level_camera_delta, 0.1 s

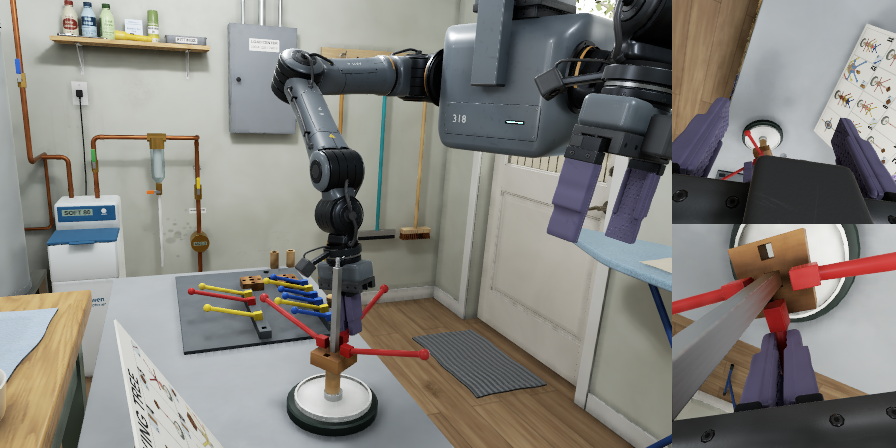R 43 408 855, 14 98 -11, -76 18 62, 8. L 262 117 486, -16 99 -1, -84 -14 -53, 94. Base. Camera 550, 1 24 97, 100 -4 0

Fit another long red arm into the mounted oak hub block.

R500506500500499500518 L500500500 B500500500
